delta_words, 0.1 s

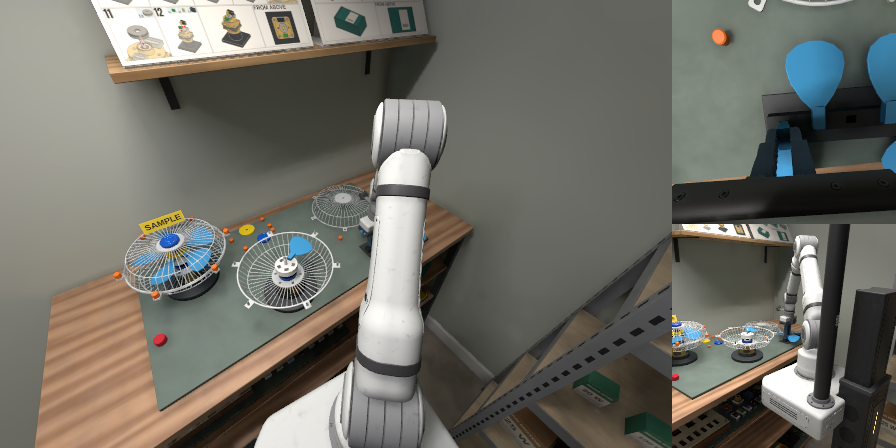R 129 646 621, -3 100 4, 83 0 55, 13. Base. Camera 707, 0 67 74, 100 0 0

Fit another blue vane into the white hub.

R left 20 up 42 near 14 ccw 4 close 13 B500500500
